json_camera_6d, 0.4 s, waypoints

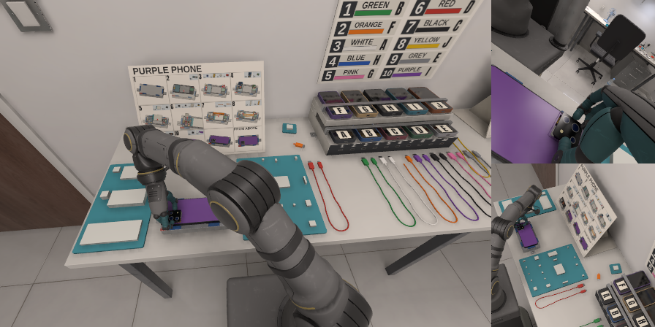R -188 142 569, 19 64 75, 2 76 -65, 18, tips 14 17 91, 14 58 92, 5 36 59. Base. Head -5 48. Camera 556, 0 -67 -74
{"arm": {"position": [-0.188, 0.142, 0.569], "rotation": [0.981, -0.140, -0.133, 0.020, 0.759, -0.651], "gripper": 0.018, "thumb": [0.014, 0.017, 0.091], "index": [0.014, 0.058, 0.092], "middle": [0.005, 0.036, 0.059]}, "base": [0.000, 0.000, 0.000], "head": [-0.086, 0.838]}

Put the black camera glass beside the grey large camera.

{"arm": {"position": [-0.186, 0.143, 0.571], "rotation": [0.981, -0.145, -0.129, 0.029, 0.765, -0.644], "gripper": 0.016, "thumb": [0.013, 0.018, 0.090], "index": [0.014, 0.055, 0.091], "middle": [0.005, 0.036, 0.059]}, "base": [0.000, 0.000, 0.000], "head": [-0.088, 0.837]}
